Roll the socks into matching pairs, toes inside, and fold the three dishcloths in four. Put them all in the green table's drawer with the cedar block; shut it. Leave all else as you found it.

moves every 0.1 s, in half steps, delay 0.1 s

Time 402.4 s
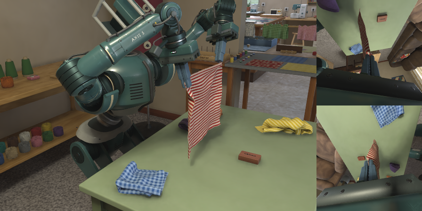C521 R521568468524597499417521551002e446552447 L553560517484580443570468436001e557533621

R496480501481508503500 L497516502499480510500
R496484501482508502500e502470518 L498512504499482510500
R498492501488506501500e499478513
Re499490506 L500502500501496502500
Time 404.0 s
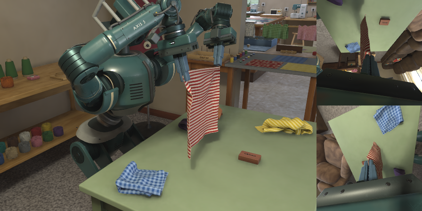C521 R520564468522597486419526553002e446546450 L552563518486579441579473445001e556533624

hold
hold
hold
hold
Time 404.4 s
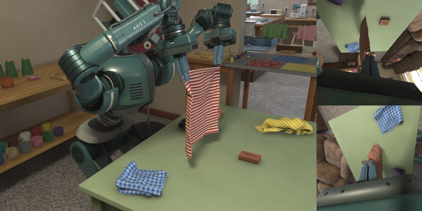C521 R520564468522597486419526553002e446546450 L552563518486579441579473445001e556533624

R493506504 L493504507
R486510512 L487510513
R479514516501500502500 L482512519e491498523
R476514518 L477514523
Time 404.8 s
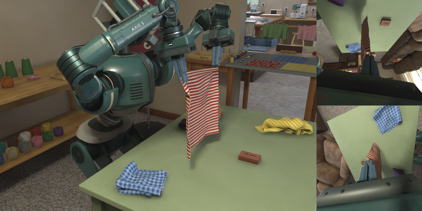C521 R517566470521597486419526553002e445547449 L550564520486579441579473445001e555533626

R472516519 L475516524
R470518520 L474520527501500502500
R471522522 L474520527
R473522520 L476520525
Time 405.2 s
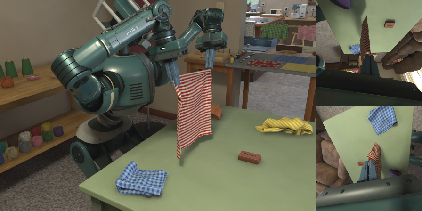C521 R511570475521597486419526553002e441549448 L544568525486579441579473445001e554534632

R473522518501500502500 L477520523
R477520515e482504498 L480520520501500502500
R483520511 L486522514
R490518507501500502500 L492520510
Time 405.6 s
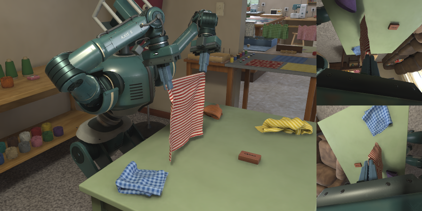C521 R507574478521597486419525553002e437550447 L540572529485579441579474445001e554535636

R497518499 L499518503
R504518495 L506518498
R512518490 L514520493
R517518486 L519520490
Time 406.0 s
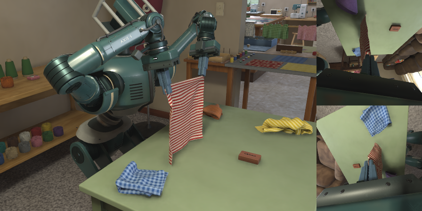C521 R507578478520597487418524553002e437552446 L541576529485579441579474445001e555536636

R521520484 L523520487
R522520483 L524522486
R526524481 L526526485
R527526480 L528528484503498501500
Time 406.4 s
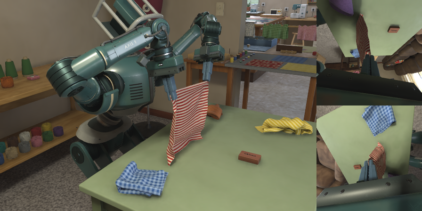C521 R512583475520597487418524553002e439554445 L545581526485579441579474445001e557538633

R531532477501502502500 L531532482
R532532476 L534534480503500501500
R536536474e518508498 L539538479
R537538473499500503500e518508498 L541540478501500502500
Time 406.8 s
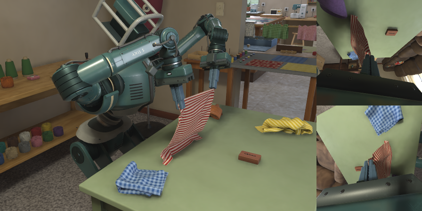C521 R518590470519597488419523553002e443557445 L552588521484580442579475444001e561540628

R539538472e522510497 L539540476
R539538472 L541540475503498501500
R539538472 L541540475503498501500
R539538472501502502500 L541540475
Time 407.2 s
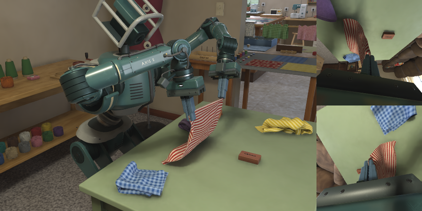C521 R526598465518598488418521553002e448559444 L560596516483580442580477444001e565544622

R541538471 L542540477502500503500
R542540470501500502500 L543542474
R544542469502500503500 L544544473504500502500
R545544466 L548546471504500502500
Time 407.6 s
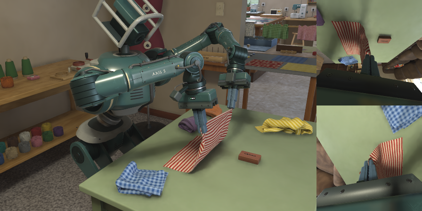C521 R535606460516598490418519554002e454563444 L568604511481580443580479444001e569550616

R546546465501500502500e535512506 L548546471
R546544467499500503500 L546544472502498503500
R541536471501500504500 L542538477
R534532475 L536534479504500502500
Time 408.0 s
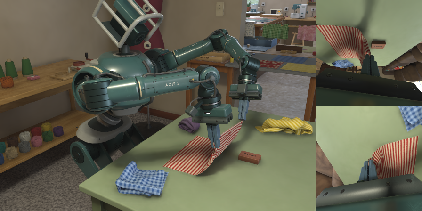C521 R544615454513599491417516554002e462566446 L577613505479580444581482444001e572557608

R524524479501502502500 L528526484504500502500
R516518485501502502500 L518518491
L509508496
hold
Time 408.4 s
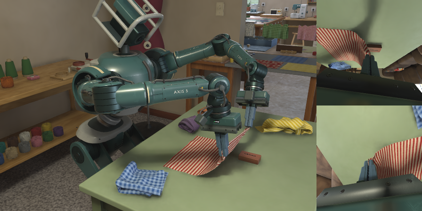C521 R548619452512599493417514554002e466568446 L581617503478581445581484443001e573560604

R499500496
hold
hold
R489500502499500503500 L493498507504500499500
R479502509 L481496515507498500500
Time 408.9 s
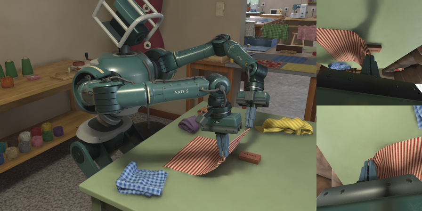C521 R547619452512599492417514554002e466568446 L580617503478581446581484443001e573560604

R471502514502500503500 L471494522507498500500
R467502519 L468496524507500500500
R464500521 L464496526508500497500
R462500523499500503500 L462494525508498497500
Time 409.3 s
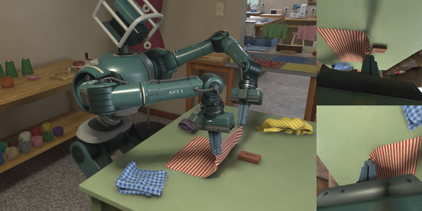C521 R541619456511599493417512554002e461568444 L574616507479584450581486443001e572555607

R462502523502500503500e474496493 L460494526509498499500
R464504521e475494495 L462498525507500500500e486472512
R464506521 L462504525507500500500
R464510521498502501500 L461508524506500498500
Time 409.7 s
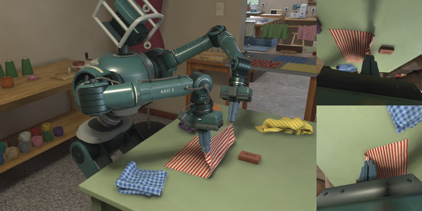C521 R533620461510599494417511554002e455567443 L565615512480586453581488443001e569549610

R463514520 L462514525509500499500
R464518519499500498500 L462518525509500499500
R463524520 L461524524
R463526520499500498500 L461528524506500498500
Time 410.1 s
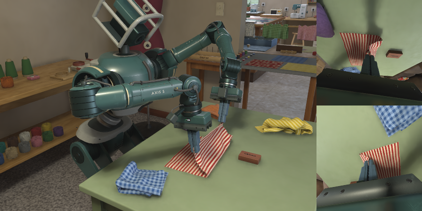C521 R526623465511599493417513554002e449569441 L557619517481588457581490443001e567546611

R466526520 L463528524509498499500
R468524517 L467526522
R468526517499500498500 L466526520506500498500
R468526517 L466526520
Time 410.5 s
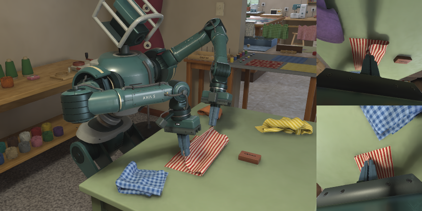C521 R519629470512599492417514554002e444572440 L549625522482590461582492443001e565543610

R466526518e476506497 L466528520503500498500
R466528518497502499500e479504497 L467530522503500498500
R469526515 L470528520506500498500
R474524512499500498500 L472526516
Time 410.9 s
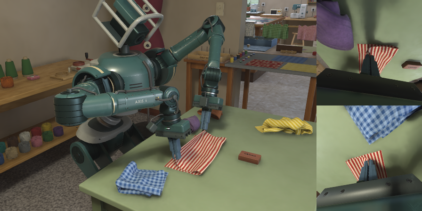C521 R512634474513599491417516554002e440573440 L542631526483591463582492443001e562539608

R481520508499500498500 L480520513503500498500
R487514506 L487514509503500498500
R494506502
R497502499
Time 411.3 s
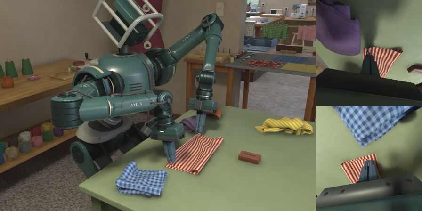C521 R509637475514599491418517554002e438575439 L539634528484592465582492443001e561537605

L501500502
hold
R501500497499500498500
R499504498496500493500 L500504500501500497500
R497508499492500488500 L500508500499500496500
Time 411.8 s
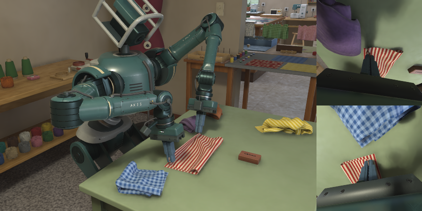C521 R509637475515598490418518554002e437575439 L539634528484592465582492443001e560537604

R497508499490500485500 L501508502499500496500
R499506498488502486528 L503508501498500497518
R499504498492502491500
L501500497499500498500
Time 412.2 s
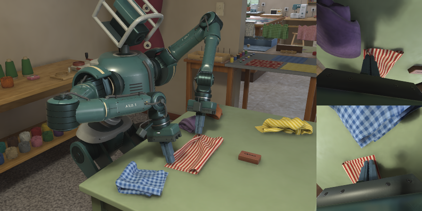C521 R508638475525595483420530552012e435576439 L539636528487592464581489443008e559535602

hold
L500500500
hold
R501498502 L500498500500500500503
R497488502 L502488503
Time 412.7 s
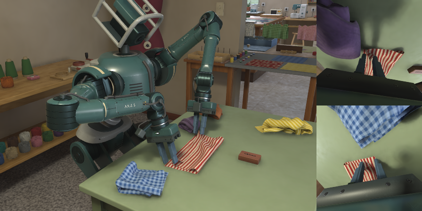C521 R508638475525595483421531552030e435576439 L539636528487592463581488443019e558535602

R492474503500500500504 L506478506500500500506
R489464505 L507468507
R491460504500500500505 L506464506500500500503
R493456504503504501500 L509458499500506500500
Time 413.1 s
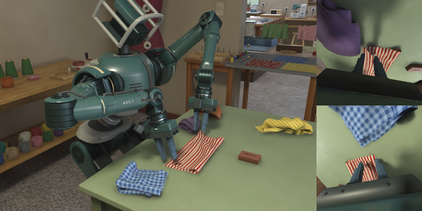C521 R507633476526595483421531552036e433574440 L540631529487592463581488443029e559534608

R494454506506508501503e496476505 L512454492500512500504
R497450507506510501500 L517452486501514502500
R498448508504512502500 L522450483501514502503
R499450510507512503500 L527450480503514501500
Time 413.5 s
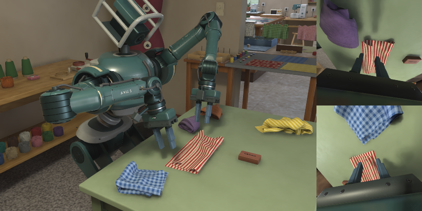C521 R506622477524596484424529558039e433569440 L543621527484592465576489437036e561538613

R501456509507510503505 L526454481503514501504
R502466506507512503500 L519466482501514502500
R501478504504510502500 L512478490501514502500
R499488503504506502500 L507488496
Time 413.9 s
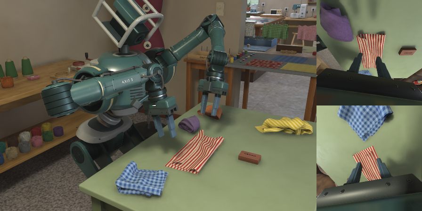C521 R506614479521597487428525565044e435566441 L548612524480593468570491429040e563540613

R499496503501502502500
hold
hold
hold
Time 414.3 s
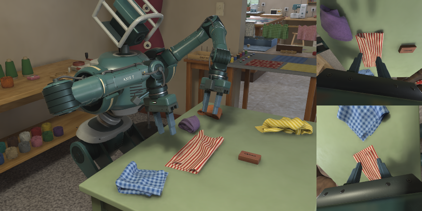C521 R506613479520597487429524567044e435566441 L548611523479593469568491427040e563540612

hold
R499502498
hold
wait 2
R515512490503496505497 L509512496508494497500
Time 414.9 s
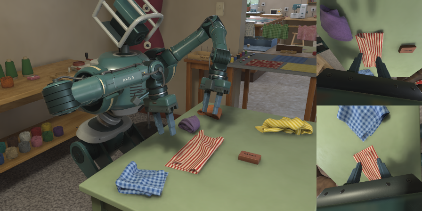C521 R506613479520597487429524567044e435566441 L548611523479593469568491427040e563540613

R531524482507492510500 L517526493516488495500
R546532472509490513500 L524536489522484493500
R554536469509490513500e546506501 L526538488522484493497
R557540467506490513500e550504503 L526540488522484493500
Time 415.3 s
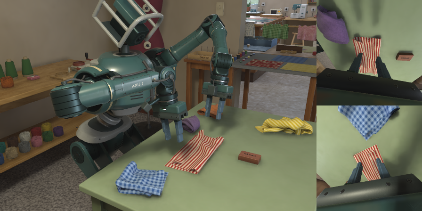C521 R514619474512599493423513563041e442568441 L553618521486597480575497434038e562539603

R559544466506490513496 L528544488522484493500
R556544468508490512500 L527546490522484493500
R549542472508490512500 L522542490520484494500
R536540479506488513500 L516538495520484494500
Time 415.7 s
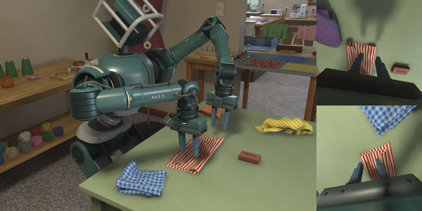C521 R526629468502600500418502557037e454571442 L558627519492600494582503443037e560541590

R524536486506490513500 L513536498519484492500
R512534492504494507500 L506536498513490494500
R505532497501498502500 L502532499
R502532499 L498530501
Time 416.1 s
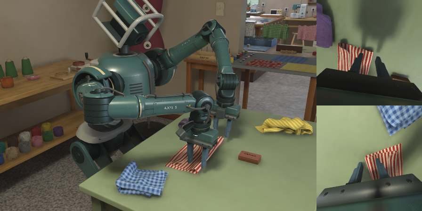C521 R529636466495600503415495553037e459575443 L560634519496600503586505450037e558543582

R502528499 L499530503
R502522499 L500524500
R502516499 L500516500
hold
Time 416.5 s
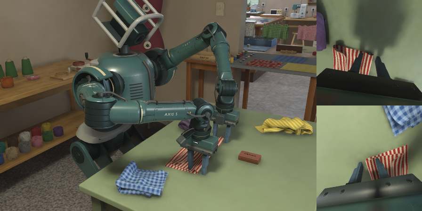C521 R529641465496600503415495553037e460577443 L560639519496600503586505450037e559545581

L500502500
hold
hold
R500502500500500500463 L500502500500500500463
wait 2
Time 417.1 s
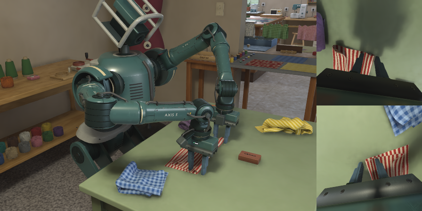C521 R529641466496600503415495553026e460577443 L560639519496600503586505450023e559546581

hold
hold
hold
hold
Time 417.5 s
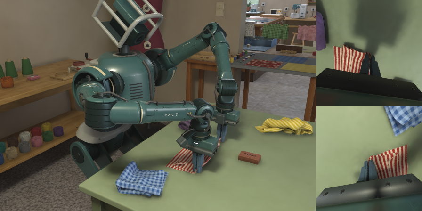C521 R530641466496600503415495553002e460577443 L560638518496600502586505450004e559545581

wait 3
R497492502499500498500 L495500503500502500500
R492480503e487482499 L493488504499504498500
R489466505498502497500 L492476506498504497500
R487460506498502497500 L493466504497504495500
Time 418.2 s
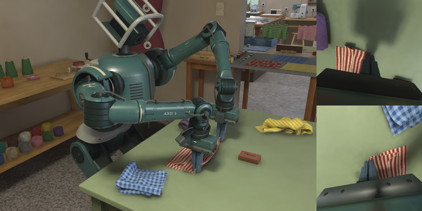C521 R528638466497600502415496553002e458574442 L559636519497600502585504448002e558543583

R487456506497502495500 L491456504498506497500
R486454507 L491452504498506497500
R481450510499502498500 L487448506
R476442514 L482442509
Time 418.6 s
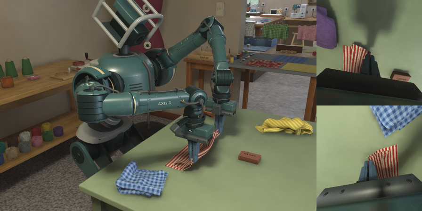C521 R526629467500600500416500554002e454571442 L557627520500600500584500445002e555537587

R472434516 L478434510
R469430518 L474430512
R466432518e476470504 L477430513
R468438517e476470504 L477436513
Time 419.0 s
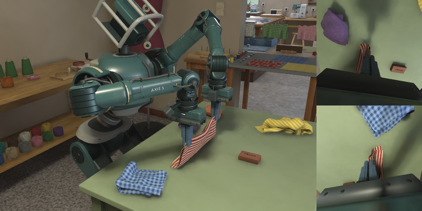C521 R520615471500600500417500555002e449565442 L552613522500600500584500445002e551530593

R477452513500498500500 L482452509
R486468507 L489470505
R493486504 L494486502
hold
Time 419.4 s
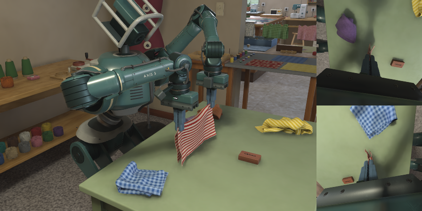C521 R515606473500600500416500554002e447562443 L549604524500600500584500445002e549527596

R500500500
R500500500
hold
hold
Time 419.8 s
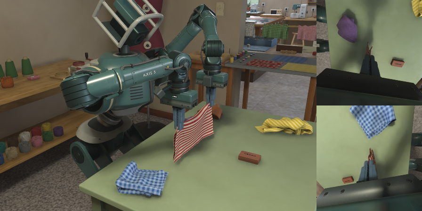C521 R515606473500600500416500555002e447562443 L549604524500600500584500445002e549527596

hold
hold
hold
hold
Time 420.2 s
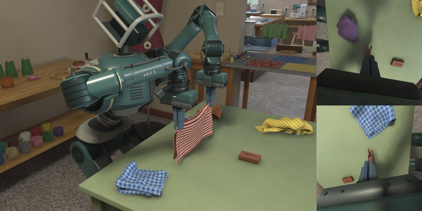C521 R515606473500600500416500555002e447562443 L549604524500600500584500445002e549527596

hold
hold
hold
hold
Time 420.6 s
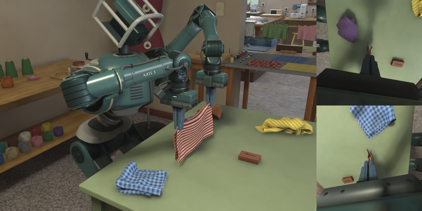C521 R515606473500600500416500555002e447562443 L549604524500600500584500445002e549527596

hold
hold
hold
hold
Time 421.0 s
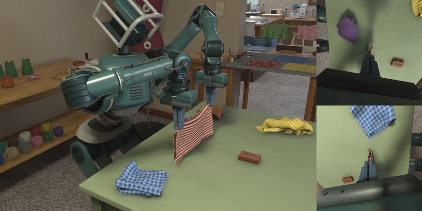C521 R515606473500600500416500555002e447562443 L549604524500600500584500445002e549527596

hold
hold
hold
hold
